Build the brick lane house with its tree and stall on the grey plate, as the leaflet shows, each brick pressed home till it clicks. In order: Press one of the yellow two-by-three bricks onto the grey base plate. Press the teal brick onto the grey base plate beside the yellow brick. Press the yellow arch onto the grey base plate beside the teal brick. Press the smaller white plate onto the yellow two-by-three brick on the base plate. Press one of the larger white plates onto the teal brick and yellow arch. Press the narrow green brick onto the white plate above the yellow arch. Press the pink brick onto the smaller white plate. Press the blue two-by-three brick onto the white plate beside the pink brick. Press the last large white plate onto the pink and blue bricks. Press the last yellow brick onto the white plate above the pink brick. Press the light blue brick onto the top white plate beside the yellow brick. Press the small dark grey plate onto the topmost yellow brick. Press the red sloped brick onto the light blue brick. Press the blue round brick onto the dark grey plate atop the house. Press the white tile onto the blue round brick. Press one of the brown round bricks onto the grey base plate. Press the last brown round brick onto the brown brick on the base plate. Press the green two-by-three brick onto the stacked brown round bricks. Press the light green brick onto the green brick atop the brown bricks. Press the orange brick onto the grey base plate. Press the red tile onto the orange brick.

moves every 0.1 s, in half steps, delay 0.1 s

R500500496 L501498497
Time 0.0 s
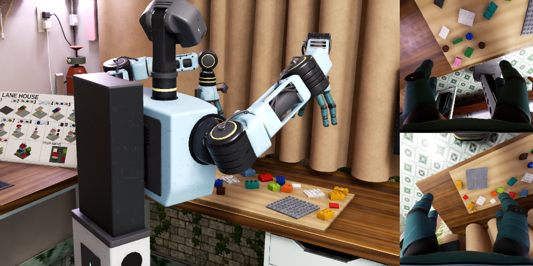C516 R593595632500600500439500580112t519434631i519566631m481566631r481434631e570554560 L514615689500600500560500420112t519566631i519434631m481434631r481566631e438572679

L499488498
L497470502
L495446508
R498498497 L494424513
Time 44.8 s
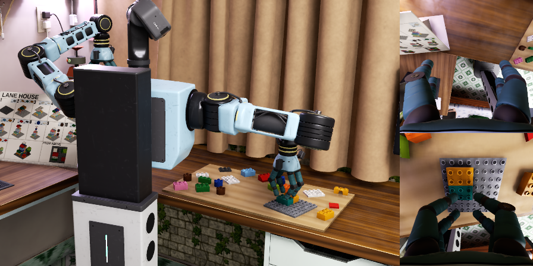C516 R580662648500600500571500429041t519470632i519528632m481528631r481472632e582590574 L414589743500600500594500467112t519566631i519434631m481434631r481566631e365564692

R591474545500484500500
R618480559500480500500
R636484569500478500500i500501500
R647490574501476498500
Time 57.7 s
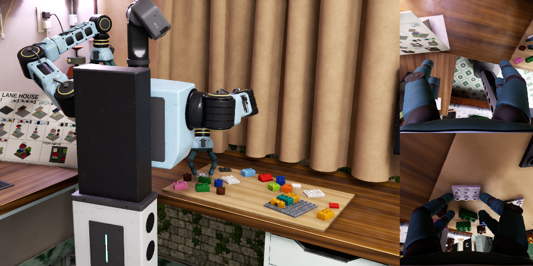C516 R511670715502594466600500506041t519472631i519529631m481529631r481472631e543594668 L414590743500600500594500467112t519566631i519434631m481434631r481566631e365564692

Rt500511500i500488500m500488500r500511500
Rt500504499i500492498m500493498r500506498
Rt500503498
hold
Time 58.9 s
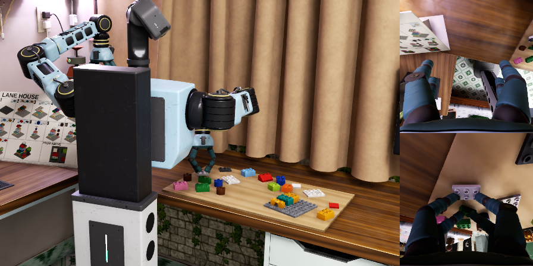C516 R511667715502594466600500506028t519478631i519522631m481510628r481490628e544592668 L414590743500600500594500467112t519566631i519434631m481434631r481566631e365564692

hold
Rt500512496i500482494m500496498r500504498
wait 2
R504490493500502500500
R510480488500504500500
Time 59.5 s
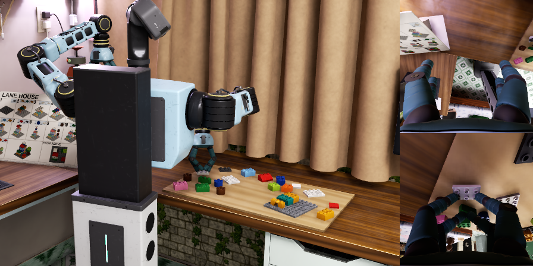C516 R512667715502594466600500505028t519478631i519523631m481507626r481493626e544592668 L414590743500600500594500467112t519566631i519434631m481434631r481566631e365564692

R523472478500508500500
R537468467500512500500
R553470456500518500500
R564472447500522500500t500514496i500478492m500495498r500505498
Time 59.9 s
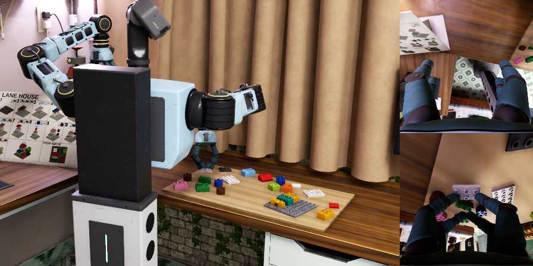C516 R517662710500594466600500498028t519478631i519523631m481507626r481493626e552589665 L414590743500600500594500467112t519566631i519434631m481434631r481566631e365564692

R571476440500524500500t500517494i500474489m500492496r500508496
R576480437499524502500t500519493i500471487m500489494r500511494
R576482435499526502500t500521492i500468485m500487493r500513493
R577484434498526501500t500522491i500467484m500486492r500514492e573482432 Le503502503
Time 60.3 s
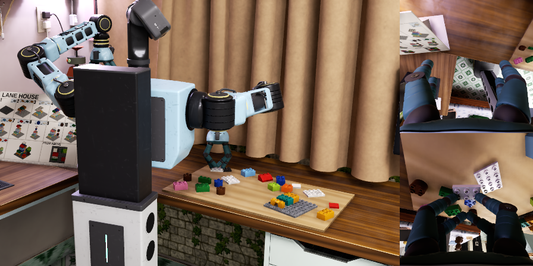C516 R527659702495594467599500487028t518478631i519523631m481506626r481494625e566585655 L414590743500600500594500467112t519566631i519434631m481434631r481566631e365564692

R577486434498526499500i500466484m500485492r500514492
R579488434498526499500t500523490i500465482m500484491r500515491
R576490435498526499500t500524489i500464481m500484490r500516490
R579492434498526499500
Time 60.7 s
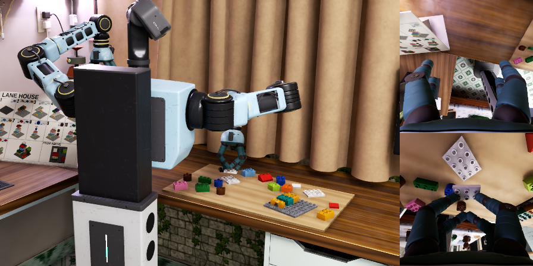C516 R539657692491594468596500473028t518479630i519523631m481505626r481495625e576583644 L414590743500600500594500467112t519566631i519434631m481434631r481566631e365565692

R577494434498526499500
R577494434500526500500
R576494435500526500500
R576496435500526500500
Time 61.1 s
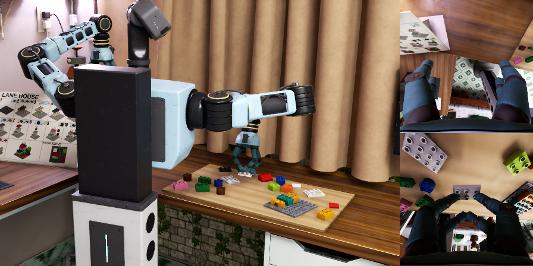C516 R551656682486594470592500460028t518479630i519523631m481505626r481495625e584583629 L414590743500600500594500467112t519566631i519434631m481434631r481566631e365565692

R576498435498526499500
R576498435498526499500
R576500435498526499500t500522491i500466483m500486492r500514492
R576500435498526499500t500516495i500475490m500494498r500506498
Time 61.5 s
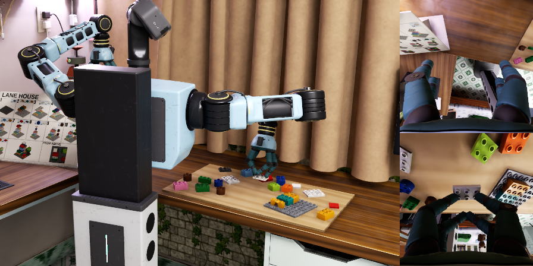C516 R563656673482594472585500447028t518479630i519523631m481505626r481495625e588584615 L414590743500600500594500467112t519566631i519434631m481434631r481566631e365565692

R574502435498524499500i500474489m500494497r500506497
R574502437500524500500t500515495i500476491m500495498r500505498
R568504441500522500500t500517494i500474489m500493496r500507496
R563506446500522500500t500515495i500476491m500495497r500505497
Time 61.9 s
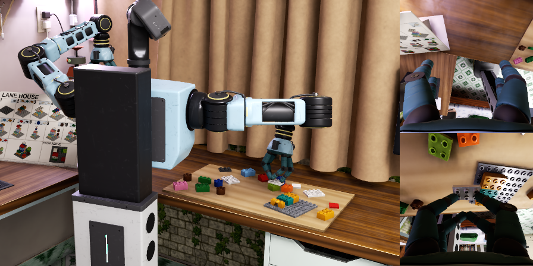C516 R576656662478594475576501435028t518478631i519523631m481506626r481494626e589585603 L414589743500600500594500467112t519566631i519434631m481434631r481566631e365565692

R554510452498518499500t500513496i500480493m500498499r500502499
R544512459498516499500t500512497i500482494m500499500r500501500
R530518471r500501500
R517522484
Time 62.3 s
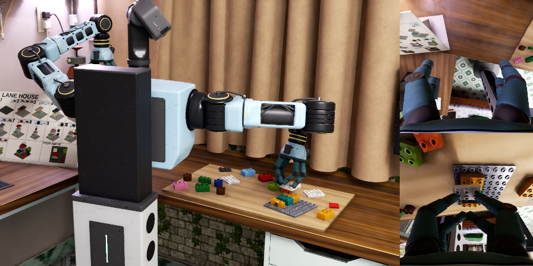C516 R582658656475594476571500429028t518478631i519523631m481507627r481493627e588587596 L414589743500600500594500467112t519566631i519434631m481434631r481566631e365565692

R507518492
hold
hold
hold
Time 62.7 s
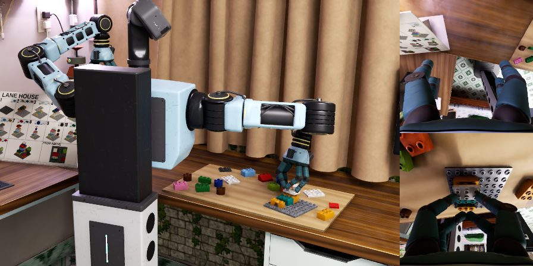C516 R583661656476594476570500429028t518479631i519523631m481507627r481493627e588587596 L414590743500600500594500467112t519566631i519434631m481434631r481566631e365565692

hold
hold
R498500499
R498500501
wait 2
R498498499
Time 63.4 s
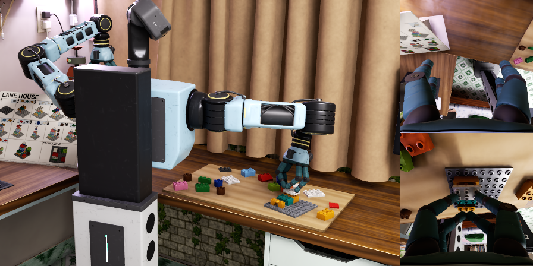C516 R583661656476594476570500429028t518479631i519523631m481507627r481493627e588587596 L414590743500600500594500467112t519566631i519434631m481434631r481566631e365565692

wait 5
R498502499500502500500
R498504499
R496506499
R499506498498502499500
